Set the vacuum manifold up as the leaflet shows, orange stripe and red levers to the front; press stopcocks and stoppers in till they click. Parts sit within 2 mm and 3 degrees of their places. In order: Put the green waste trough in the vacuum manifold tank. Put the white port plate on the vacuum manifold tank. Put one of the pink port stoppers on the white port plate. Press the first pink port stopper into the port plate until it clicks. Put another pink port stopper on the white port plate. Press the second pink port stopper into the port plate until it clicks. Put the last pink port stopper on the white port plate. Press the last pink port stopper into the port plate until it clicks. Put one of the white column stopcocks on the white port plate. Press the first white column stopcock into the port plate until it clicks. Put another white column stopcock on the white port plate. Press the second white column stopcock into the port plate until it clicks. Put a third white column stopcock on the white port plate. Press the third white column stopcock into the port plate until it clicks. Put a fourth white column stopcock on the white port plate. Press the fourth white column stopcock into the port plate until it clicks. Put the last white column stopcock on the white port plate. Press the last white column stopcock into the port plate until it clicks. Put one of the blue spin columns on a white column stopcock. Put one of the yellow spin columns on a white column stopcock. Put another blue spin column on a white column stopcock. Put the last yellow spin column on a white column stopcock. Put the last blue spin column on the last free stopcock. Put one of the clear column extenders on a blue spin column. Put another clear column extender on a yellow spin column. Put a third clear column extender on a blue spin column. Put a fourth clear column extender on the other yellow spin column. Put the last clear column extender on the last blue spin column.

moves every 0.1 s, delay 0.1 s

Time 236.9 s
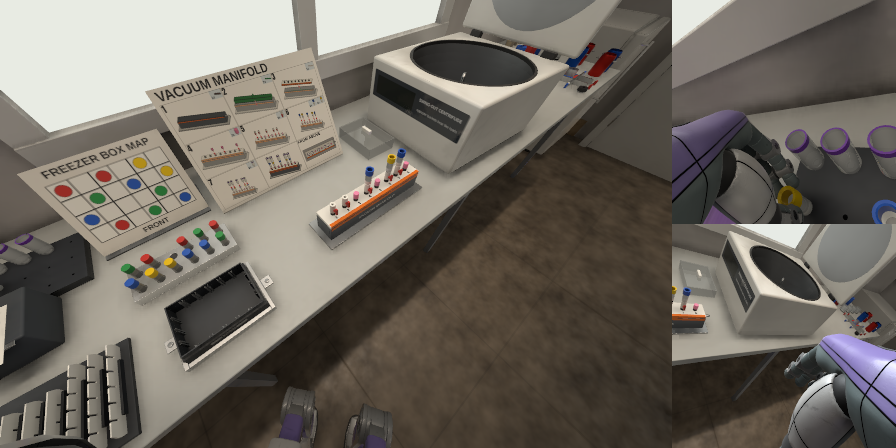C555 R598531275500600500520500598096t515488623i521606624m504606625r487607622e623537209 L305604275500600500598500478014t515471625i524442625m506442626r490459566e374514226 E512554

Lt501490498i499505499
L501493500t501491498r500500497
L502481500i499506498m500504499r500500497
L513472503
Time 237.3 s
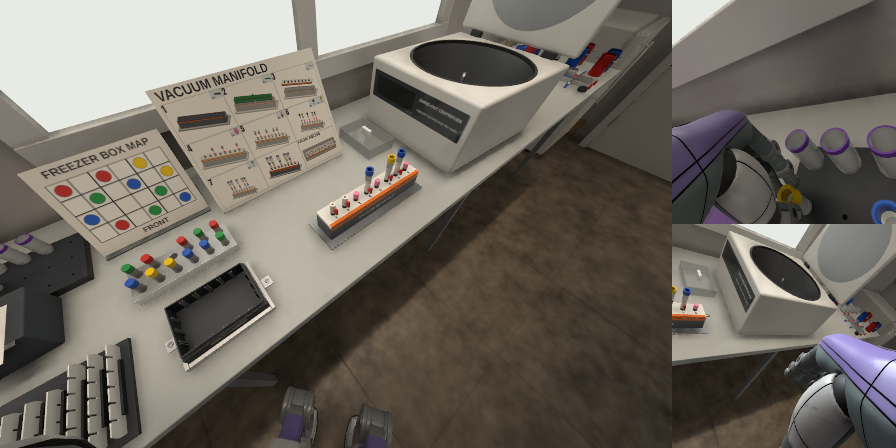C555 R598531275500600500520500598096t515488623i521606624m504606625r487607622e623537209 L305602275500600500598500478012t515469625i524442626m506441625r490459562e374512225 E512554

L531469509500502500500m500504498r500500497
L547475515500503500500t501490497i499506498r500500497e508480479
L557485518500504499500t501489497i499507498m500505498e507486483
L561494519500504499500t502488496r500499498e505491489
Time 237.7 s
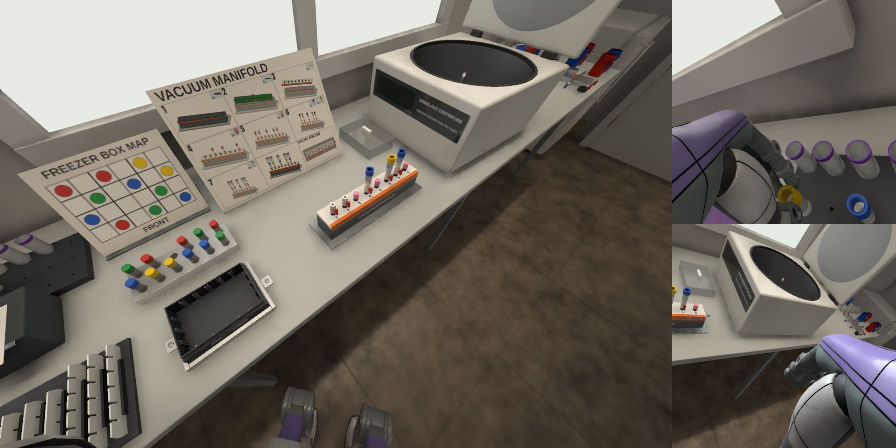C555 R598531275500600500520500598096t515488623i521606624m504606625r487607622e622537209 L319591280499600500597501476012t514469624i524442626m506442625r490459559e377504217 E512554

L562497518499504499500r500499498e503495494
L563497519500504499500
L562497519500504499500r500499499
L562498519500503499500
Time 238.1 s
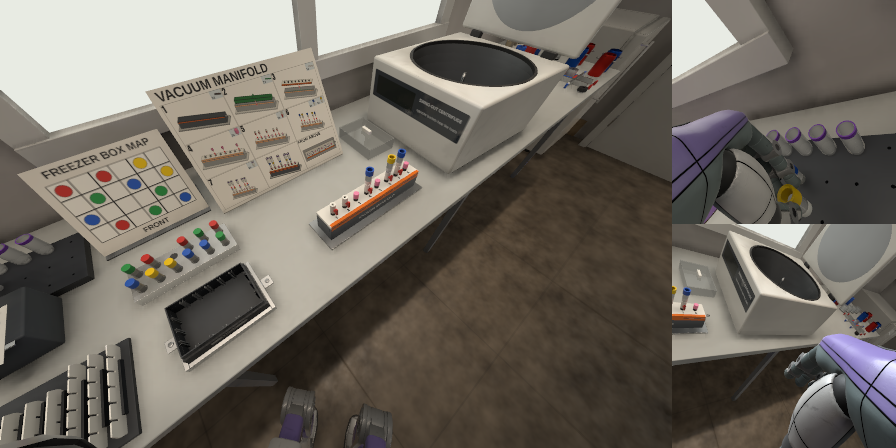C555 R598531275500600500520500598096t515488623i521606624m504606625r487607622e623537209 L345589288499600500595501470012t515468624i525442626m506441625r490458556e378502216 E512554

L562498519500503499500
L561497519500504500500
L563497519500504500500e492516524
L561497519500504499500e492521530
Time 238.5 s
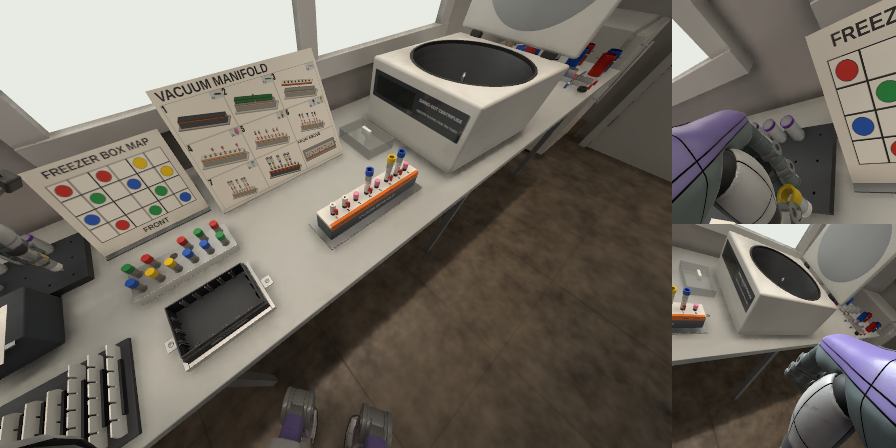C555 R598531275500600500520500598096t515488623i521606624m504606625r487607622e623537209 L371588296499600500594501465012t515468624i525442626m506441625r490458556e376506223 E512554

L562497519500504499500e493524538
L562497518499504499500e495528545
L561497518499504500500
L562497519500504500500
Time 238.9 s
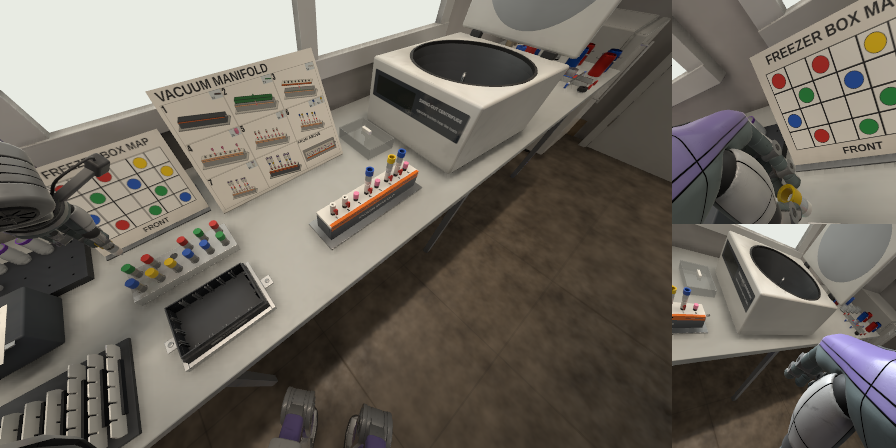C555 R598531275500600500520500598096t515488623i521606624m504606625r487607622e623537209 L397586303500600500592500460012t515468624i525442626m506441625r490458556e373518242 E512554

L560497519500503500500
L555497517500503499500
L541498513
L533499510500502500500e517514536
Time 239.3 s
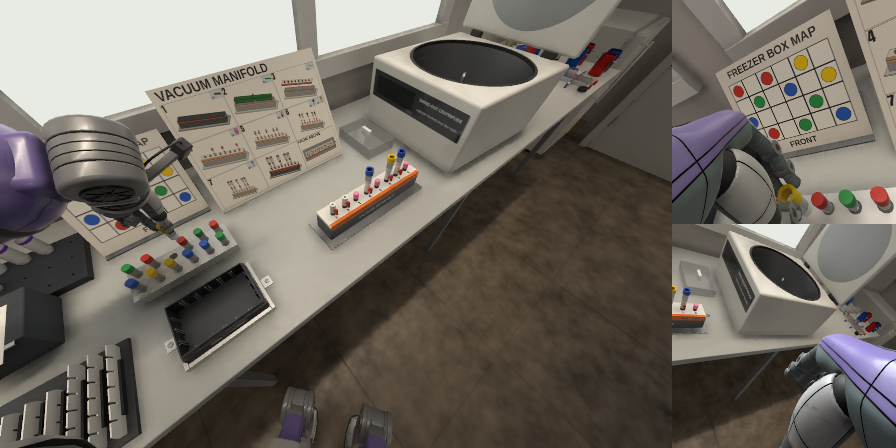C555 R598531275500600500520500598096t515488623i521606624m504606625r487607622e623537209 L421585311500600500590500456012t515468624i525442626m506441625r490458556e380533265 E512554

L529499508499502500500e517499533
L534498510500503500500e522489538
L545498514500503500500e532484548
L555497517500503500500e543481554
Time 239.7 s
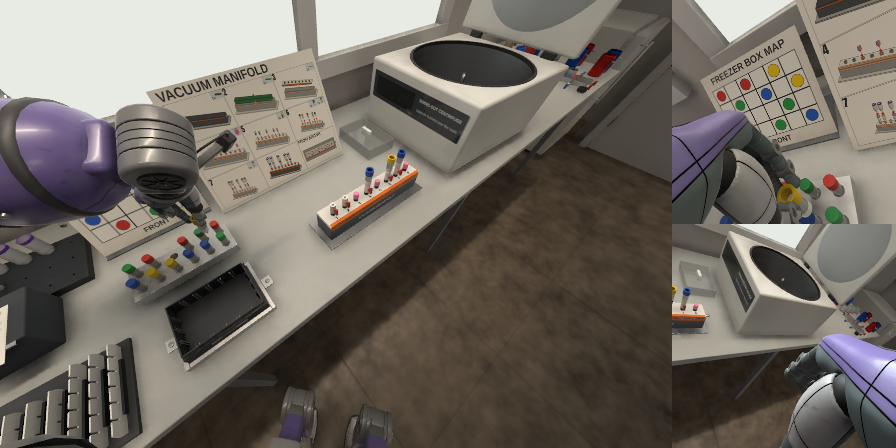C555 R598531275500600500520500598096t515488623i521606624m504606625r487607622e623538209 L435585315500600500588500453012t515468624i525442626m506441625r490458556e390531282 E512554

L560496518500503500500e553476553
Re500498497 L562496519500504499500e558470546
L562496518500504499500e561465538
Re500499498 L563496518500504500500e566463530
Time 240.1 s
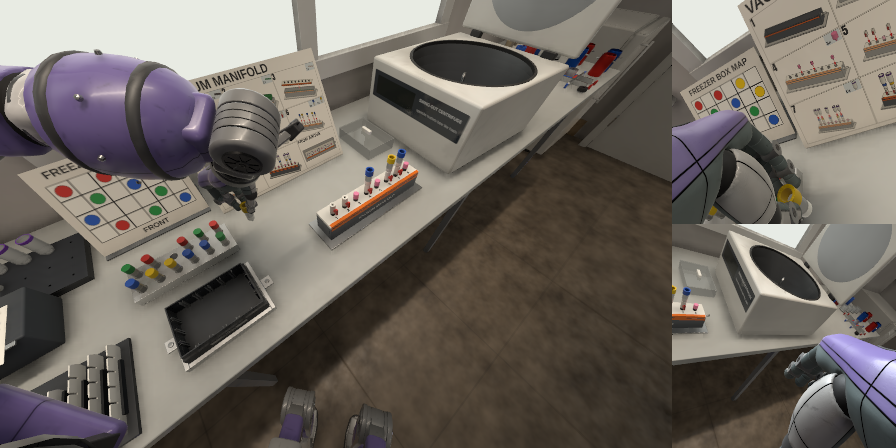C555 R598532275500600500520500598096t515488623i521606624m504606625r487607622e623537208 L460583323500600500586500449012t515468624i525442626m506441625r490458556e413519301 E512554

L563496519500504500500t503490497m499506497r499499499e567465522
L561496519500504500500e563478515
L559496518500504499500e557491510
L555497516500504499500e550498506
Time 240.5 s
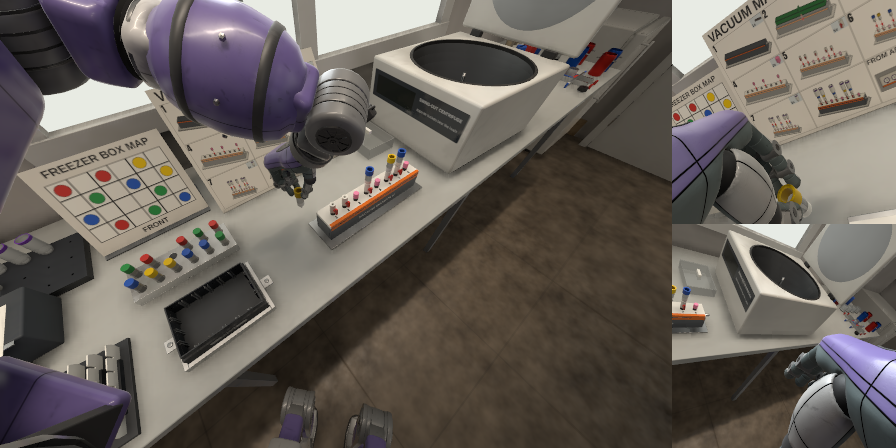C555 R598531275500600500520500598096t515488623i521606624m504606625r487607622e622537208 L485582331499600500583501445012t516469624i525442626m506442625r489457555e440509309 E512554

L544498512500503499500
L530498508
L518498505500502499500t500489497m500504498
L510500503
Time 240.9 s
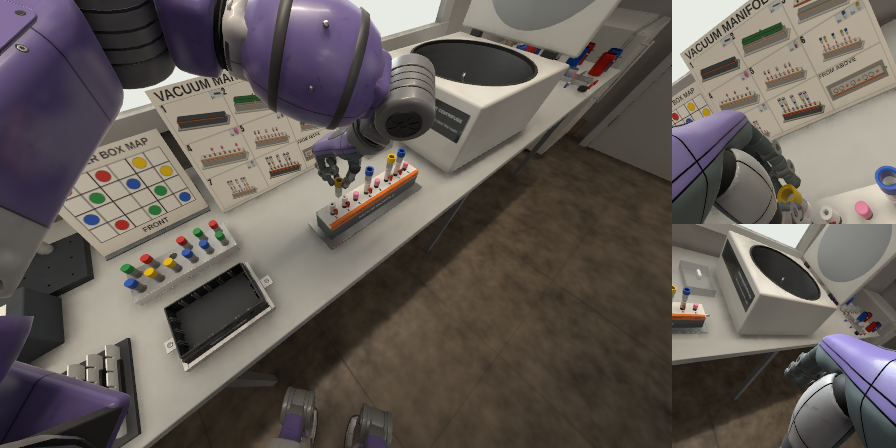C555 R598531275500600500520500598096t515488623i521606624m504606625r487607622e623537208 L502580336500600500581500442011t516469624i525442626m506442625r489457555e453510310 E512554

L505500502
hold
hold
hold
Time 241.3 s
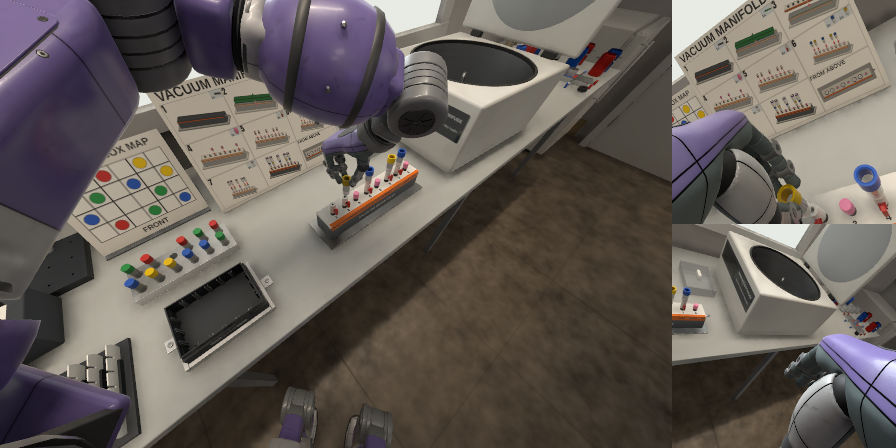C555 R598531275500600500520500598096t515488623i521606624m504606625r487607622e623537208 L504580336500600500581499441011t515468624i525442626m506442625r489457555e454510310 E512554

hold
L500503500504500500500
L499506500506500500500
L499509500505500500500
L499510501
